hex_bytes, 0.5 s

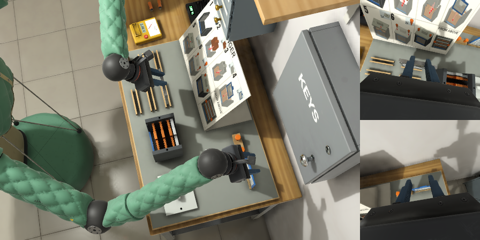R 199 1291 308, 68 72 17, 24 0 -97, 43. L -107 1294 620, 64 75 16, 23 0 -97, 27. Camera 1499, -3 94 34, 100 3 0

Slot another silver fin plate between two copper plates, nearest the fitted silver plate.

8027FD80C8018007FF9C3917C615BD84F80D84AD35
